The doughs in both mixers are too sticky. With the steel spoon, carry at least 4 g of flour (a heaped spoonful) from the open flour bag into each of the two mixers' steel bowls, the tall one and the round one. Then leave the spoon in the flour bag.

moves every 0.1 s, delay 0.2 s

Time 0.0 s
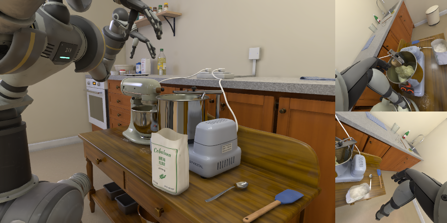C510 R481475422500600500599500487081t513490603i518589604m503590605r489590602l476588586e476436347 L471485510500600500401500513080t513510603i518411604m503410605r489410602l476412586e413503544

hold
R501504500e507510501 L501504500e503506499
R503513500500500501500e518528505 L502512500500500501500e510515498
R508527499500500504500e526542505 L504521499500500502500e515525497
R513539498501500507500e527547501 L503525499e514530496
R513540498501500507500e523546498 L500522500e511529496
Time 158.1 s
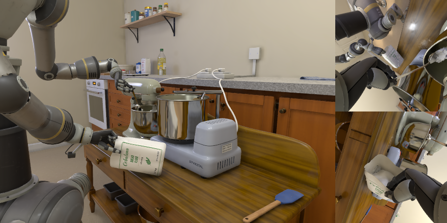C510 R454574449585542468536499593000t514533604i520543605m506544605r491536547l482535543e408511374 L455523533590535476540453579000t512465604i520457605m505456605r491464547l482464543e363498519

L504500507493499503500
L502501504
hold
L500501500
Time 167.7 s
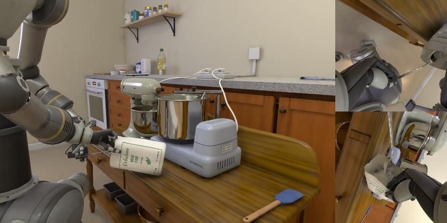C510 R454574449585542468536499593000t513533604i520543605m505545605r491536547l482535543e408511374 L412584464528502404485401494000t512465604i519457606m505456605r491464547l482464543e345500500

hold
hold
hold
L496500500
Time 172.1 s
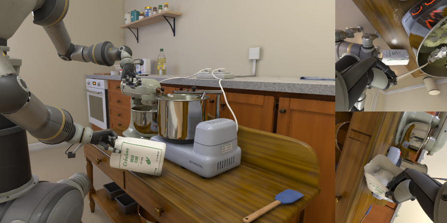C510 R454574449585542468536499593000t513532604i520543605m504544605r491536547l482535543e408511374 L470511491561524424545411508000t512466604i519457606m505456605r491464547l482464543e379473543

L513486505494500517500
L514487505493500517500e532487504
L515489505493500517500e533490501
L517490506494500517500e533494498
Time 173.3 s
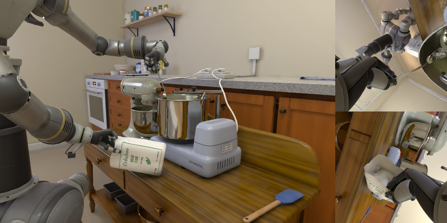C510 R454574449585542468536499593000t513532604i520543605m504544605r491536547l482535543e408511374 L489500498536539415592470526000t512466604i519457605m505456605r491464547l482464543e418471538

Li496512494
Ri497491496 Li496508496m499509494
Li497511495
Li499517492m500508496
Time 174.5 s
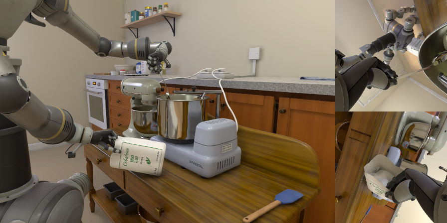C510 R454574449585542468536499593000t512532604i520543605m504544605r491536547l482535543e408511374 L489500498536539415592471526000t513465604i521456606m504456604r491464547l482464543e417471538

L478495492506500484500i497515493
L477497491506500484500i499518491e466477518
L478498491506501484500e466487512
L479500491506501483500e465502505
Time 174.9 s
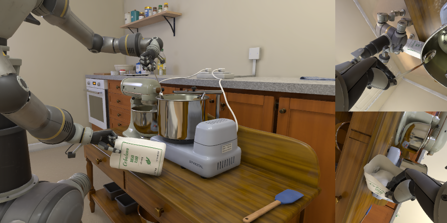C510 R454574449585542468536499593000t512532604i520543605m504544605r491536547l482535543e408511374 L481498496544537418584451523000t512465604i515456606m505457604r491464547l482464543e403462546

Ri497491495m500494497 L478501492506500483500t501478490i497513494
L477502492506500484500i497510496
L473506491506500484500i497511495
L466511488506500483500i498515493
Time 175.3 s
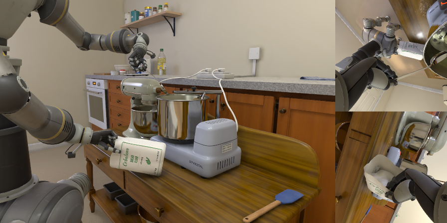C510 R454574449585542468536499593000t512532604i520543605m505544605r491536547l482535543e408511374 L472498492552532421569430517000t512466605i518457605m505457604r491464547l482464543e387466547

L460515486506500483500i496513494
L457518485506500484500i497515493m499507496
L457521486505502485500
L458524487503504488500i497514493
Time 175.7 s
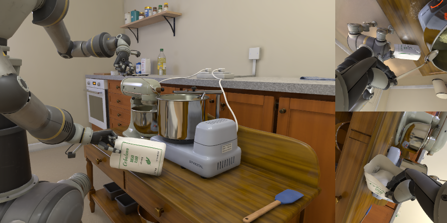C510 R454574449585542468536499593000t513532604i520543604m505544605r491536547l482535543e408511374 L457502487559525424549414510000t513466605i518456606m505457604r491464547l482464543e363476538

L460526489502506491500i496510495m500507497
L460529491501508493500
L461531492501509494500
L461531492501510494500i496512494m499509495
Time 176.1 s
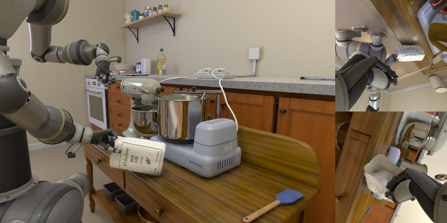C510 R454574449585542468536499593000t513532604i520543604m505544605r491536547l482535543e408511374 L438513481558519421534406503000t513466605i520457605m505456604r491464547l482464543e341477525

L463532492501510494500
L466535493501508494500i497514493
L469539494501507495500i500518492
Rt505518492i497491496 L471541494501508495500t499478490i499517492m498508495
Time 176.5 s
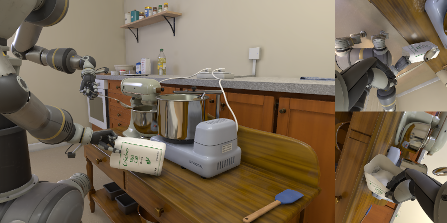C510 R454574449585542468536499593000t513532604i520543604m505544605r491536547l482535543e408511374 L422527478548515414526403498000t513466605i515456605m506458604r491464547l482464543e329475516

L473542494500508495500i497510496
L473542494500507495500i497510495
L473541494501507495500
L473542494501507495500
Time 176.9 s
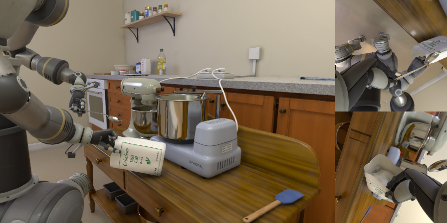C510 R454574449585542468536499593000t513532604i520543605m505544605r491536547l482535543e408511374 L409544475539512409518402495000t513467605i520458605m506458604r491464547l482464543e326477509

L475542494501507496500i498514494
L478541494501506496500
L485538491501505496500t499478490i498515493
L497533485501504497500
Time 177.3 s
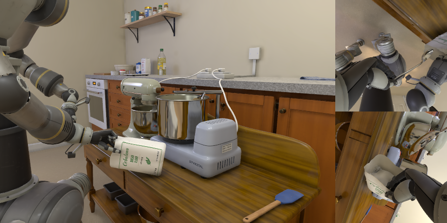C510 R454574449585542468536499593000t513533604i520543605m505544605r491536547l482535543e408511374 L397562472531510405511401493000t513466605i517456606m506458603r491464547l482464543e327482505

L508527483501502498500i498513494
L516520486i497505498
L518513490t502476489i496503499m498509494
L515506494500500501500
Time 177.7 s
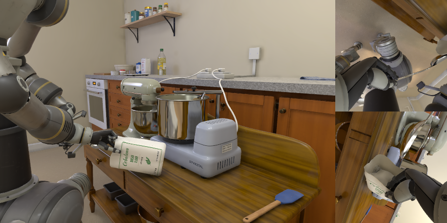C510 R454574449585542468536499593000t513533604i520543605m505544605r491536547l482535543e408511374 L397576466527509404506401492000t511467605i522460605m506457604r491464547l482464543e333491500

L510503498t502477490i496508497m499509495
L505501499t501478490i496512494
hold
Li497514494
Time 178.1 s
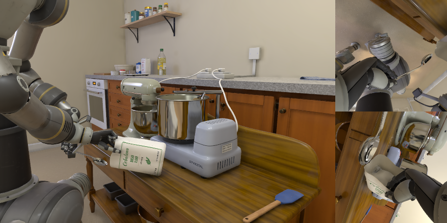C510 R454574449585542468536499593000t513533604i520543605m505544605r491536547l482535543e408511374 L402579464527510404507401492000t513466605i520455606m506457603r491464547l482464543e336494500

hold
L500498500500499500500
L501496500500497499500i496507497
L503494499500495499500
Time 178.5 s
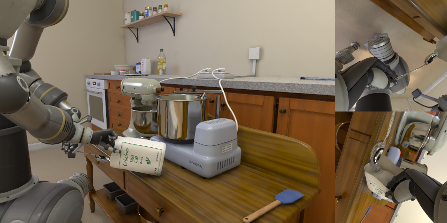C510 R454574449585542468536499593000t513533604i520543605m505544605r491536547l482535543e408511374 L402579464527510404507401492000t512467605i522459605m507457604r491464547l482464543e336494500

L505491498500493499500
L510492498500493500500t501478490i496509496
L517497498
L522501498500498500500
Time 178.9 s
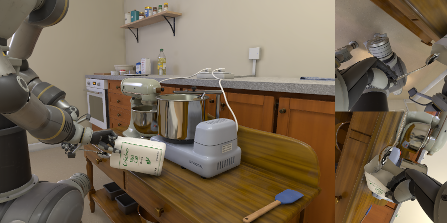C510 R454574449585542468536499593000t513533604i520543605m505544605r491536547l482535543e408511374 L404576464535510407507401492000t512467605i521457606m507457604r491464547l482464543e333493498

L524503498500499501500t502478490i497511495m497510494
L523505498
L523506498500500501500
L521506497t502477490i496507497
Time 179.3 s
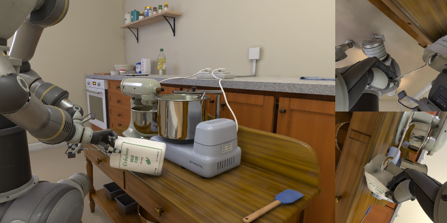C510 R454574449585542468536499593000t513533604i520543605m505544605r491536547l482535543e408511374 L414576463538510408508401493000t512467605i522457605m507457604r491464547l482464543e339497499

L521506497500500501500
L519506498
L518506498i496510496
L517507498500500499500
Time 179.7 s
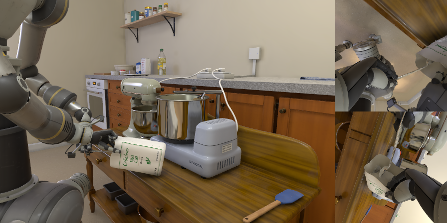C510 R454574449585542468536499593000t513533604i520543605m505544605r491536547l482535543e408511374 L423579462537510408510401493000t513466605i521456606m507457604r491464547l482464543e347502500

L517507498500500498500t502478490i496512495
L516507499500500498500
L515506498500500498500e512508494
L515505498500500498500i497513494e512508493
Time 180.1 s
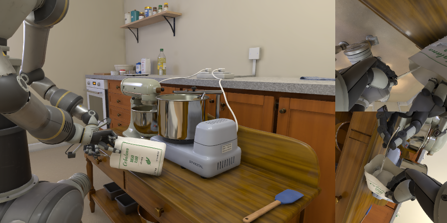C510 R454574449585542468536499593000t513533604i520543605m505544605r491536547l482535543e408511374 L430582461537510408508401493000t513466605i520456606m507457604r491464547l482464543e353506499

L515505498500500498500
L515505499500500498500
L514505498500500498500t502478490i499514494
L513505498
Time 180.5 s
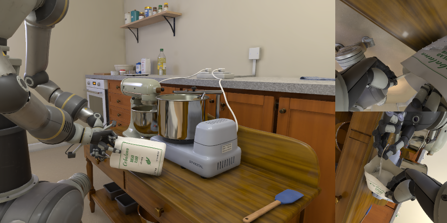C510 R454574449585542468536499593000t513533604i520543605m505544605r491536547l482535543e408511374 L437584460538508408505400493000t513466605i517457606m507457604r491464547l482464543e359509497

L510503499500500499500
L506502500
L503501500
Lt502477490i499514493m497511493
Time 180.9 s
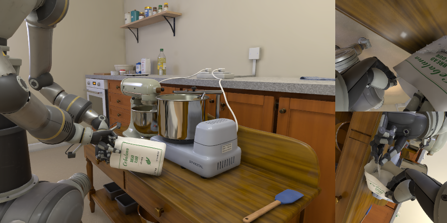C510 R454574449585542468536499593000t513533604i520543605m505544605r491536547l482535543e408511374 L441586460538507408503400493000t512467605i516457605m507458603r491464547l482464543e363510496

hold
Li499512494
Lt502476489i498505498m498510494
Li497501499
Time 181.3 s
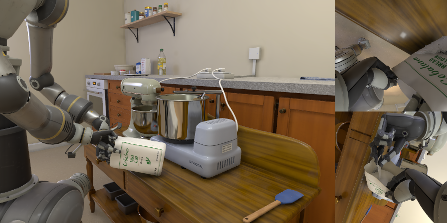C510 R454574449585542468536499593000t513533604i520543605m505544605r491536547l482535543e408511374 L442586459538507408503400493000t512468605i521460605m506458603r491464547l482464543e363511496

Rt505518492i497491496m500493496
Lt504476489i497506497
Lt504478490i497509496
Ri498492497m499493497
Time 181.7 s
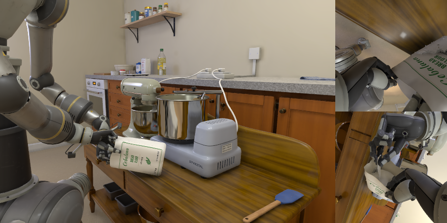C510 R454574449585542468536499593000t513533604i520543605m505544604r491536547l482535543e408511374 L442586459538507408503400493000t511466605i520457605m505457604r491464547l482464543e363511496

hold
hold
hold
hold
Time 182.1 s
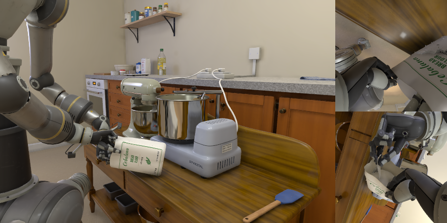C510 R454574449585542468536499593000t513533604i519543605m505544605r491536547l482535543e408511374 L442586460538507408503400493000t511466605i520457605m504457604r491464547l482464543e363511496

hold
hold
hold
hold
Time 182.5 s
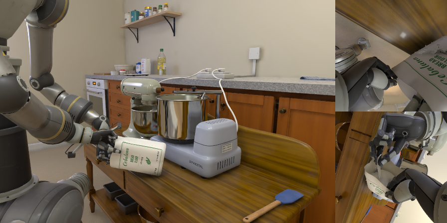C510 R454574449585542468536499593000t513533604i519543605m505544605r491536547l482535543e408511374 L442586459538507408503400493000t511466605i520457605m504457604r491464547l482464543e363511496

hold
hold
hold
hold
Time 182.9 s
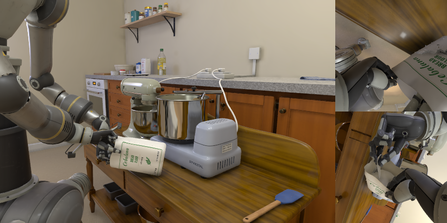C510 R454574449585542468536499593000t513533604i519543605m505544605r491536547l482535543e408511374 L442586459538507408503400493000t511466605i520457605m504457604r491464547l482464543e363511496

hold
hold
hold
hold
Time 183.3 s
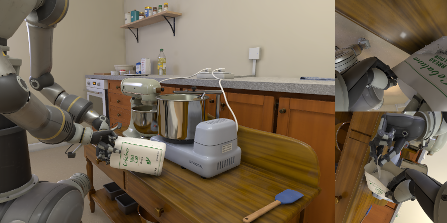C510 R454574449585542468536499593000t513533604i519543605m505544605r491536547l482535543e408511374 L442586459538507408503400493000t511466605i520457605m504457604r491464547l482464543e363511496

Rt504518492m500492496
hold
hold
hold
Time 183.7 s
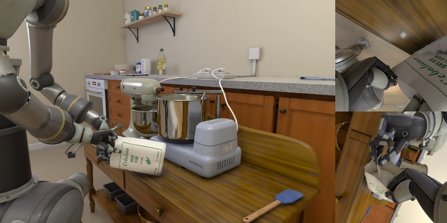C510 R454574449585542468536499593000t513533604i519543605m505544605r491536547l482535543e408511374 L442586459538507408503400493000t511466605i520457605m504457604r491464547l482464543e363511496

hold
hold
hold
hold
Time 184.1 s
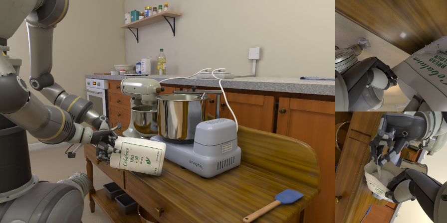C510 R454574449585542468536499593000t512533604i519543605m505544605r491536547l482535543e408511374 L442586459538507408503400493000t511466605i520457605m504457604r491464547l482464543e363511496

hold
hold
hold
hold
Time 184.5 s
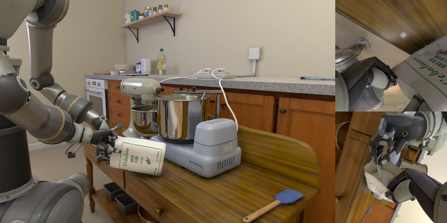C510 R454574449585542468536499593000t512533604i519543605m505544605r491536547l482535543e408511374 L442586459538507408503400493000t511466605i520457605m504457604r491464547l482464543e363511496

hold
hold
hold
Lt504477490i498510496m500512493
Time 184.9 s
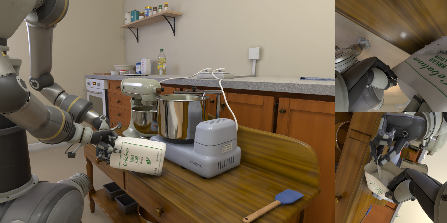C510 R454574449585542468536499593000t512533604i519543605m505544605r491536547l482535543e408511374 L442586459538507408503400493000t511466605i520457605m504457604r491464547l482464543e363511496

hold
hold
Lt504477489i497508497
hold
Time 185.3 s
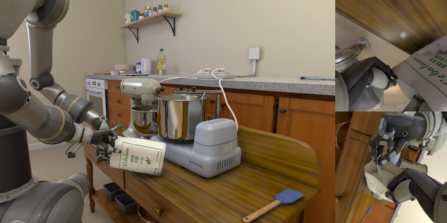C510 R454574449585542468536499593000t512533604i519543605m505544605r491536547l482535543e408511374 L442586459538507408503400493000t511467605i521458605m503458603r491464547l482464543e363511496

hold
Lt504478490m501511493
Lt502489496i498504498m501505497
Lt500500501i501500500m500501500
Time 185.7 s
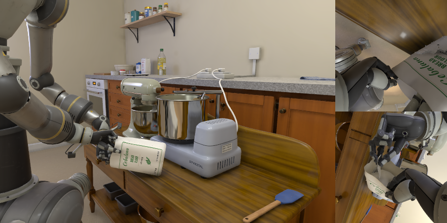C510 R454574449585542468536499593000t512533604i519543605m505544605r491536547l482535543e408511374 L442586459538507408503400493000t512467605i521458605m503458603r491464547l482464543e363511496

Lt500501500i500499500m500499500
Li500499500m499499500
Lt500500499i500499500m500499500
Lt500501499i500498500m499498500
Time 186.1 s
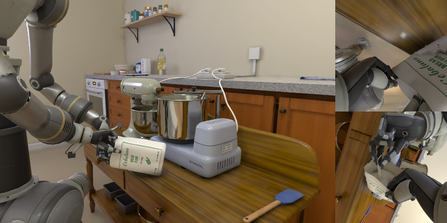C510 R454574449585542468536499593000t512533604i519543605m505544605r491536547l482535543e408511374 L442586459538507408503400493000t511469606i522457605m504456604r491464547l482464543e363511496

Lt500505499i500493500m499494500r500500501l500500501
Lt501507499i500489500m500489500r500500503l500501503
Lt501509500i500488500m501487501r500501503l501502504
Lt501508500i499490500m502489501r500502505l500501503
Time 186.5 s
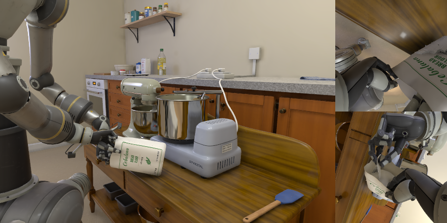C510 R454574449585542468536499593000t512533604i519543605m505544605r491536547l482535543e408511374 L442586459538507408503400493006t511472604i521453605m503452604r491464548l481464543e363511496

Lr500501503l501501504
Lt500502500r500499503
Lm501499500r500500502l501501502
Ll500500501
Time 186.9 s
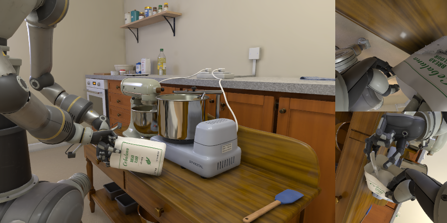C510 R454574449585542468536499593000t512533604i519543605m505544605r491536547l482535543e408511374 L442586459538507408503400493027t512480604i520441605m504439605r491466552l482466548e363511496

Lr500500501l500500501
Lr500500501l500500501
hold
hold
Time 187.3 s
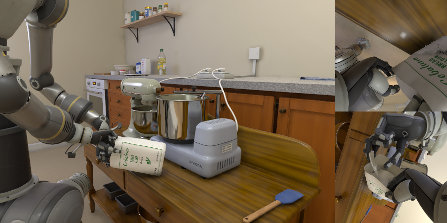C510 R454574449585542468536499593000t512533604i519543605m505544605r491536547l482535543e408511374 L442586459538507408503400493028t512480604i520441605m505439605r492466554l482467549e363511496

L499500502r500501501
L498500505
L496499510
L494499514
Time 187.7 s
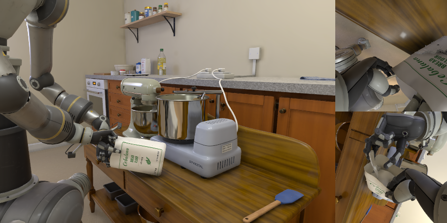C510 R454574449585542468536499593000t512533604i519543605m505544605r491536547l482535543e408511374 L442586460538507408503400493028t512480604i520441605m505439605r492466555l482467550e363510496

Rt503518492i499493497 L493498517
L493496518
L494489518
L496479516
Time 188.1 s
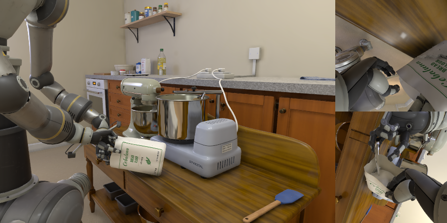C510 R454574449585542468536499593000t512533603i519543605m505544605r491536547l482535543e408511374 L439585466538508408503400493028t512480604i520441605m505439605r492466556l482467550e361508500

L497470515e484488513
L499463514
L500461514
L500460514
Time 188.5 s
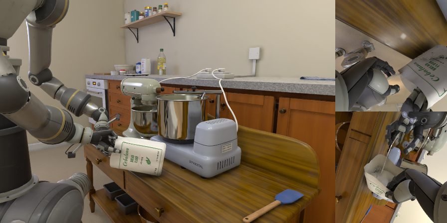C510 R454574449585542468536499593000t512533603i519543605m505544605r491536547l482535543e408511374 L437575473538508408503400493028t512480604i520441605m505439605r492467556l482467550e355503506

L499460514m500501500
L500460514m500502500e488483514
L500467512
L500476509
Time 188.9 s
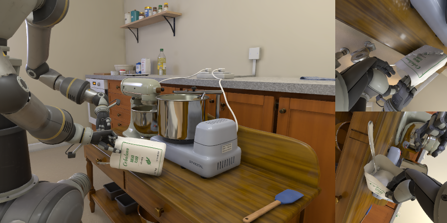C510 R454574448585542468536499593000t512533603i519543605m505544605r491536547l482535543e408511374 L437557479538508408503400493027t512480604i520441605m505439605r492467556l482467550e349495514

L500486505
hold
L500499500
hold
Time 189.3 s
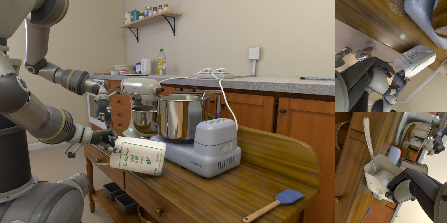C510 R454574449585542468536499593000t512533603i519543605m505544605r491536547l482535543e408511374 L437548483538508408503400493027t512480604i520441605m505441605r492467556l482467550e347492516

Rt504518492
hold
hold
hold
